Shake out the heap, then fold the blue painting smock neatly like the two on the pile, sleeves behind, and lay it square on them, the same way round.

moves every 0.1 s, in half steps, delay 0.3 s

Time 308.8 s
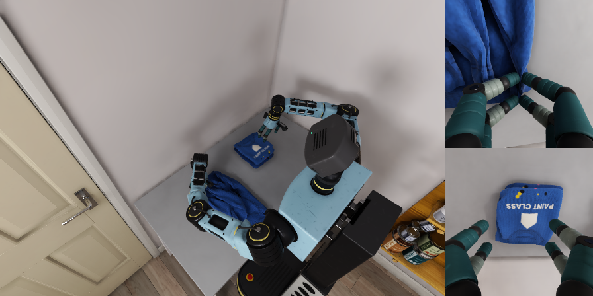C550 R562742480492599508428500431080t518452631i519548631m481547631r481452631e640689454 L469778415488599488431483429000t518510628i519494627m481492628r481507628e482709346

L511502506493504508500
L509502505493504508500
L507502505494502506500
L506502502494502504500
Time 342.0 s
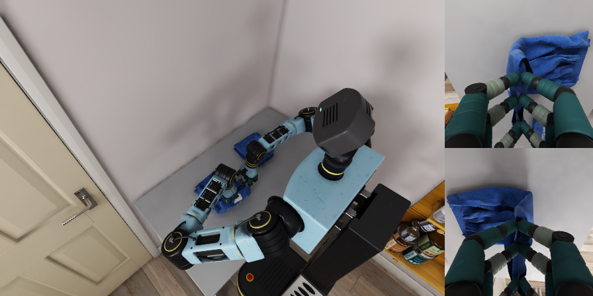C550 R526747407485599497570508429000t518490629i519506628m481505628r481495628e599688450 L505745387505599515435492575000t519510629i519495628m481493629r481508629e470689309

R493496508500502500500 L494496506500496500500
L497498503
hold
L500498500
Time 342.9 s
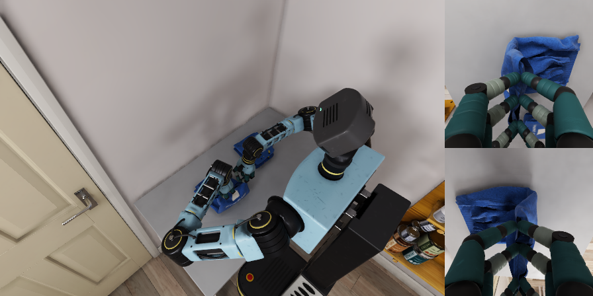C550 R523746411484599497568509427000t518490629i519506628m481505628r481495628e598687450 L501743390504599516430491571000t519510629i519495628m481493629r481508629e469689311

hold
R500500500
L500500500500498500500
R497498503502502501500 L499500504
R496498505 L495500507502498501500
R493498508 L493498508502498501500
R492500510 L490498509502496501500
R489500513501502503500 L487498512501494503500
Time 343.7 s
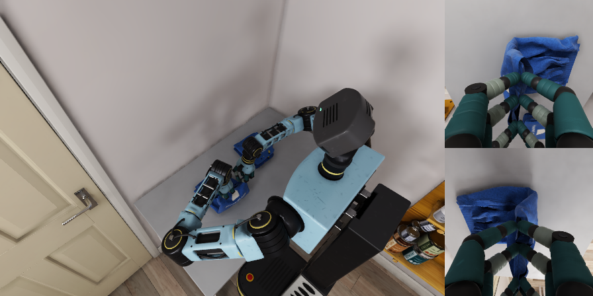C550 R522746411484599497568509427000t518490629i519506628m481505628r481495628e598687450 L501743391504599516430492571000t519510629i519495628m481493629r481508629e469689311

R486500514 L486500514501494503500
R483500517 L483502517503494503500
R482502519504502501500 L480502520504494501500
R480502520504504501500 L477502522504492501500
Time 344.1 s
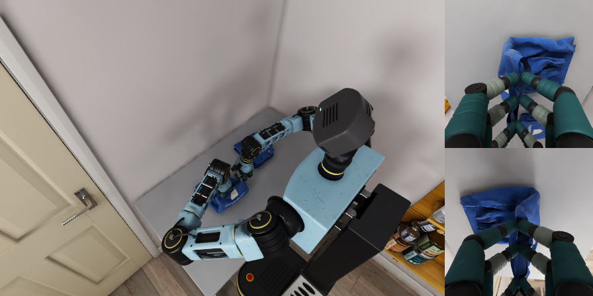C550 R521746413483599498567510426000t518490629i519506628m481505628r481495628e597687450 L499743392503599516428490569000t519510629i519495628m481493629r481508629e469689312

R477502522503504503500 L477504524504492501500
R477504524503504503500 L474504525503490503500
R476504525503504503500 L474506525503490503500
R476506525503504503500 L473506527503490503500
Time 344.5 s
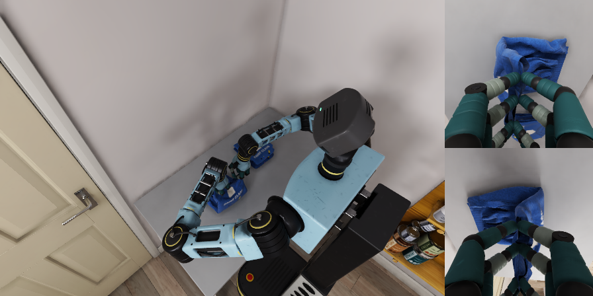C550 R517746417483598499566511426000t518490629i519506628m481505628r481495628e596687450 L495744396501598518426489566000t519510629i519495628m481493629r481508629e470689314

R476506525503502503500 L476508525505490504500
R476506525503502503500 L476508525506490502500
R476506525503504503500 L476508525506490502500
R477508524505504504500 L474510525503490503500
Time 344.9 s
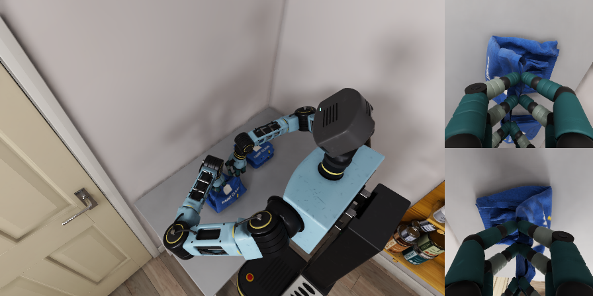C550 R513747421481598501564513424000t518490629i519506628m481505628r481495628e594687449 L491745401499598520422487562000t519510629i519495628m481493629r481507629e470689316

R477510524505504504500 L474512525503490503500
R477514524505504504500 L474516525503490503500
R476518525503506503500 L476518525505490504500
R477522524503504503500 L474522525505490504500
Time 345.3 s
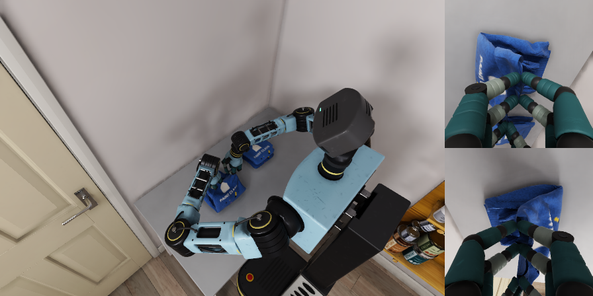C550 R508749425480598503563516424000t518490629i519506628m481505628r481495628e592687448 L486747405497598522419485557000t519510629i519495628m481493629r481507629e471690318

R477524524503504503500 L476524525505490504500
R477524524503504503500 L477526524503488503500
R477526522503506503500 L477528522503488503500
R480526520505506504500 L478528520503488503500
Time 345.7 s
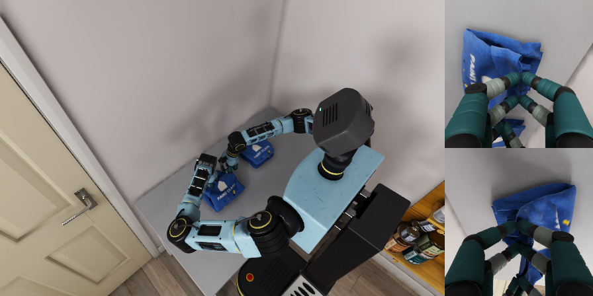C550 R504752430479598506560518422000t518490629i519506628m481505628r481495628e589687446 L481750410494597523416482552000t519510629i519495628m481493629r481507629e472691321

R482528519 L478528520503490503500
R483526517505504504500 L482528519504490506500
R486526516503504503500 L483528517502490505500
R486526514503504503500 L486526514503490503500
